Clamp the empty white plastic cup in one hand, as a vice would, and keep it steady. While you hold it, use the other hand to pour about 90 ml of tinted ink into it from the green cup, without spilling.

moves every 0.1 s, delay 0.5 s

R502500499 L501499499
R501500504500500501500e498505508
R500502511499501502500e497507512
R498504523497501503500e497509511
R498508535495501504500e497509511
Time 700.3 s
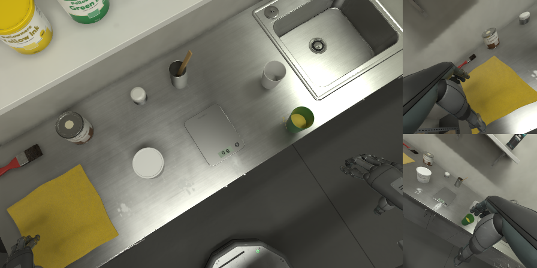C577 R605713263500600500448500586114t518487647i525624648m505625649r485625645l467623622e697694235 L373767215500600500552500414114t518513647i525376648m505376649r485375645l467377622e398767129

R498512547493502506500e496517518
R498516556493503508500e492532531
R497520562493504510500e489543538
R497523565493505511500e487549539
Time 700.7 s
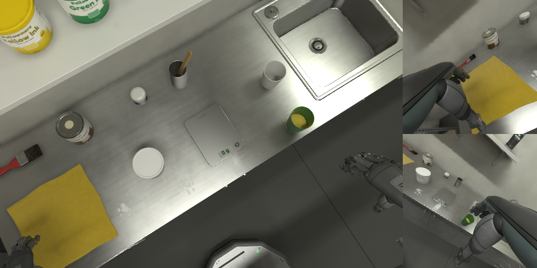C577 R605713265499600499449500586114t518487647i525624648m505625649r485625645l467623622e697695236 L373767215500600500552500414114t518513647i525376648m505376649r485375645l467377622e398767129

R498526565493506511500
R499528563494506511500
R500530562495506512500
R500532561496507512500
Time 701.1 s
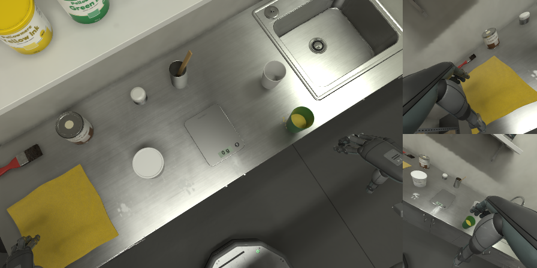C577 R603718283490599490451504587114t518487647i525624648m505625649r485625645l467623622e695703245 L373767215500600500552500414114t518513647i525376648m505376649r485375645l467377622e398767129

R500533560496507512500
R500535560497508512500
R500536559497508512500
R500537559497509513500
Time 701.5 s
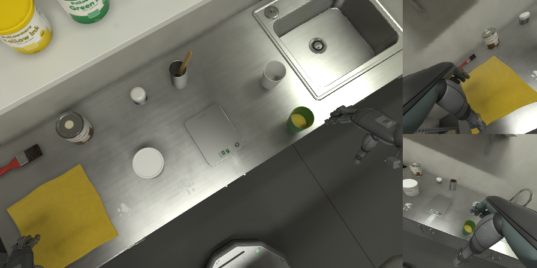C577 R602725302479596483455505589114t518487647i525624648m505625649r485625645l467623622e692715253 L373767215500600500552500414114t518513647i525376648m505376649r485375645l467377622e398767129

R500537557498509513500
R499538557498509513500
R498539556499509512500
R497540555499510512500
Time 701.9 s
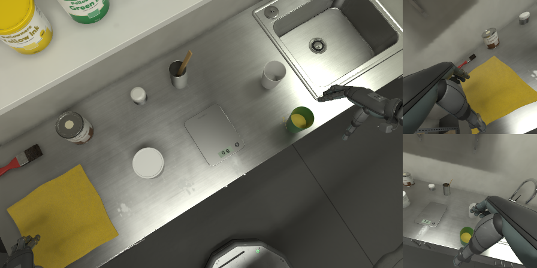C577 R601736322464591481461504592114t518487647i525624648m505625649r485625645l467623622e688730261 L373767215500600500552500414114t518513647i525376648m505376649r485375645l467377622e398767129

R496541554499511511500
R496541553499511511500
R494542553500512510500
R492542552500512510500
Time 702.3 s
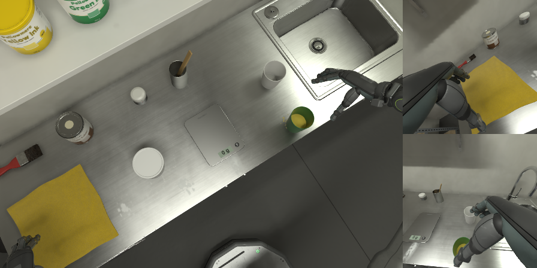C577 R601749344448583482470502595114t518487647i525624648m505625649r485625645l467623622e680748267 L373767215500600500552500414114t518513647i525376648m505376649r485375645l467377622e398767129

R491541549500512509500
R490538545500511508500
R490532537500510506500
R491525528501508505500
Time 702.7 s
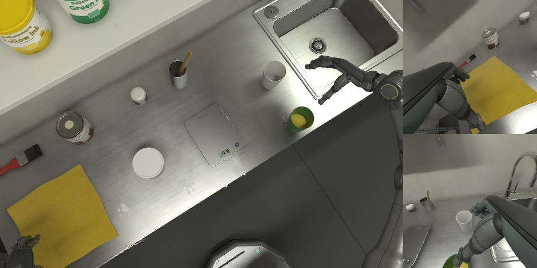C577 R600761360437576486480501598114t518487647i525624648m505625649r485625645l467623622e673757271 L373767215500600500552500414114t518513647i525376648m505376649r485375645l467377622e398767129

R494516518501506503500 L500499498
hold
R499501503
hold
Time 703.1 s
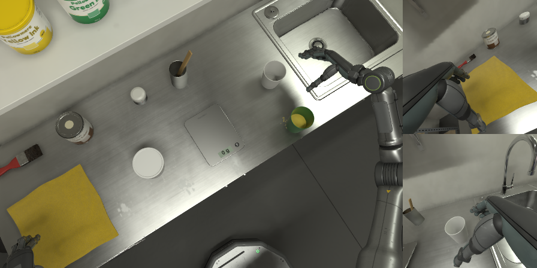C577 R597776378428569494493501600114t518487647i525624648m505625649r485625645l467623622e658767276 L373767215500600500552500414114t518513647i525376648m505376649r485375645l467377622e398767129

hold
hold
hold
hold
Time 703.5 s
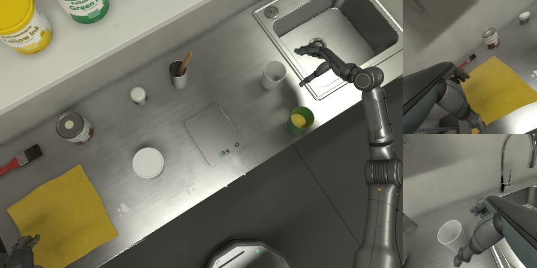C577 R595780383426567498498500600114t518487647i525624648m505625649r485625645l467623622e654769277 L373767215500600500552500414114t518513647i525376648m505376649r485375645l467377622e398767129

R500497498
R500497497
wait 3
R496503499
R490508499
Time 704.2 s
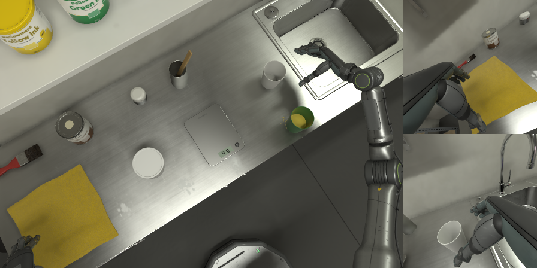C577 R595780383426567499498500600114t518487647i525624648m505625649r485625645l467623622e654769277 L373767215500600500552500414114t518513647i525376648m505376649r485375645l467377622e398767129

R481516498
R474522498
R468528497
R465531497
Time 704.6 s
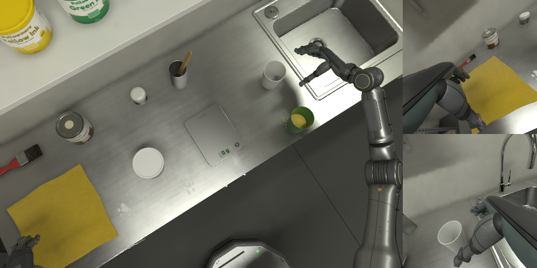C577 R595780383426567499498500600114t518487647i525624648m505625649r485625645l467623622e654769277 L373767215500600500552500414114t518513647i525376648m505376649r485375645l467377622e398767129

R468529497
R473524497
R480517498
R485512498
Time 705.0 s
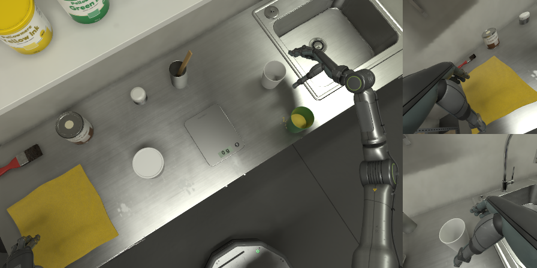C577 R588786383426567498498500600114t518487647i525624648m505625649r485625645l467623622e650774277 L373767215500600500552500414114t518513647i525376648m505376649r485375645l467377622e398767129

R489509498
R492507498
R495504499
hold
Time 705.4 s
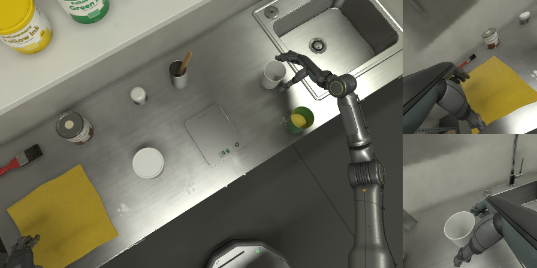C577 R579795383426567498498500600114t518487647i525624648m505625649r485625645l467623622e644779277 L373767215500600500552500414114t518513647i525376648m505376649r485375645l467377622e398767129

R499499499
hold
hold
Rt500503501i500497501m500497500r500497500l500498501
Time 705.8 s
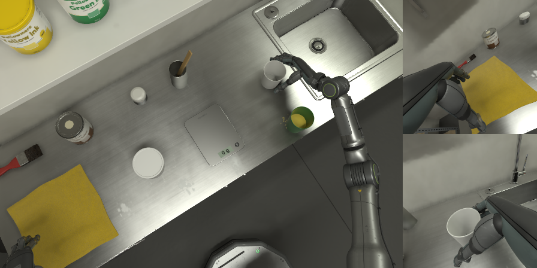C577 R575798383426567498498500600114t518487647i525624648m505625649r485625645l467623622e641782277 L373767215500600500552500414114t518513647i525376648m505376649r485375645l467377622e398767129

Rt500505501i500495501m500495500r500495500l500497502
Rm500495500r500495500
Rt500505500i500496500m500495500r500495500
Rt500505500i500496500m500495500r500495500l500497502
Rt500505500i500496500m500495500r500495500l500496502
Rt500505500i500496500m500495500r500495500
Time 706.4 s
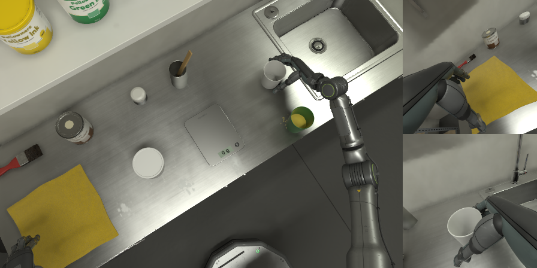C577 R574799383426567499498500600114t518489647i525623649m505623649r485623645l467622623e640782277 L373767215500600500552500414114t518513647i525376648m505376649r485375645l467377622e398767129

Rt500505500i500497500m500495500r500495500
Rt500505500i500497500m500495500r500495500l500497502
Rt500505500i500497500m500495500r500495500l500496502
Rt500504500i500497500m500495500r500495500l500496502
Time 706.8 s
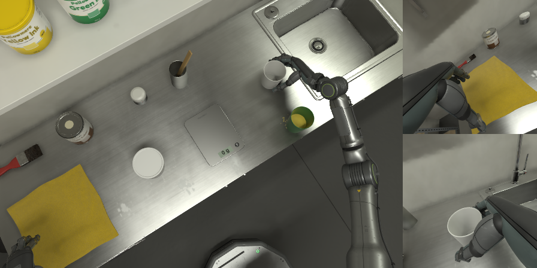C577 R574799383426567499498500600101t518497648i525615650m505616649r485616645l467617625e640782277 L373767215500600500552500414114t518513647i525376648m505376649r485375645l467377622e398767129

Rt500504500i500497500m500495500r500495500l500495502
Rt500504500i500497500m500495500r500495500
Rt500504500i500497500m500495500r500495500l501495501
Rt500504500i500497500m500495500r500495500l501495501
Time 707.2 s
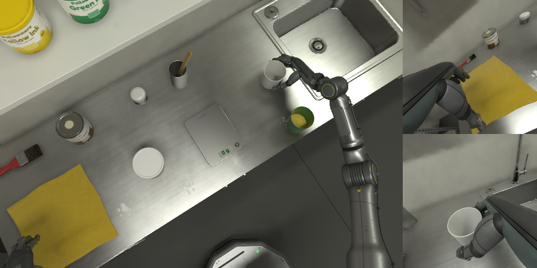C577 R574799383426567499498500600091t518502648i525612650m505610649r485610645l467613627e640782277 L373767215500600500552500414114t518513647i525376648m505376649r485375645l467377622e398767129

Rt500499500i500497500m500499500r500495500l500495500
Rt500499500i500497500r500495500l500496500
Ri500497500m500501500r500495500l500496500
Ri500496500r500495500l500496500
